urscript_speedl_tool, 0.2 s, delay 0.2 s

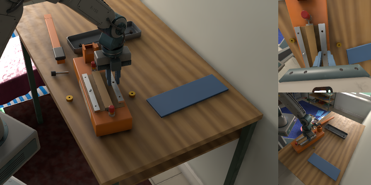R -56 814 942, 1 100 0, 95 -1 32, 17. Base. Camera 909, 3 68 74, 100 -4 0

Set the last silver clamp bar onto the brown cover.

speedl(in_tool([0.002, 0.000, 0.020, 0.00, 0.00, 0.00]), a=5)
rq_move(254)
set_base([0.000, 0.000, 0.00])
